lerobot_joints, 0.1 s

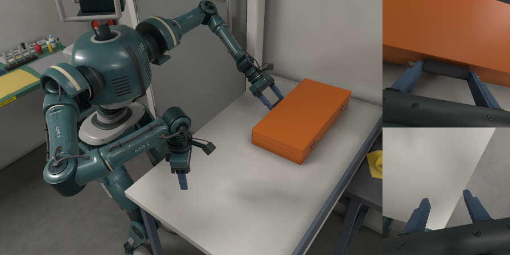R joints 78 40 -74 105 83 -100 32, 447 -158 165, 1 0 -100, 51 -86 0, 60. L joints 51 93 -86 110 26 -15 63, 449 462 63, 75 -5 -66, -6 -100 0, 80. Torso joints 372. Base. Camera 912 -644 879, -51 59 -62, 80 60 -9
{"right_j1.pos": 77.7, "right_j2.pos": 39.9, "right_j3.pos": -73.5, "right_j4.pos": 105.2, "right_j5.pos": 82.8, "right_j6.pos": -100.3, "right_j7.pos": 32.5, "right_grip.pos": 54, "left_j1.pos": 51.2, "left_j2.pos": 93.3, "left_j3.pos": -85.9, "left_j4.pos": 110.1, "left_j5.pos": 26.4, "left_j6.pos": -15.5, "left_j7.pos": 62.9, "left_grip.pos": 73, "t1.pos": 372.4, "forward.pos": 0.0, "left.pos": 0.0, "turn_left.pos": 0.0}

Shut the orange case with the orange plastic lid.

{"right_j1.pos": 77.7, "right_j2.pos": 40.0, "right_j3.pos": -73.5, "right_j4.pos": 105.2, "right_j5.pos": 82.9, "right_j6.pos": -100.3, "right_j7.pos": 32.5, "right_grip.pos": 54, "left_j1.pos": 51.2, "left_j2.pos": 93.5, "left_j3.pos": -85.4, "left_j4.pos": 110.5, "left_j5.pos": 28.4, "left_j6.pos": -16.3, "left_j7.pos": 61.3, "left_grip.pos": 69, "t1.pos": 372.0, "forward.pos": -0.1, "left.pos": -0.1, "turn_left.pos": 0.0}
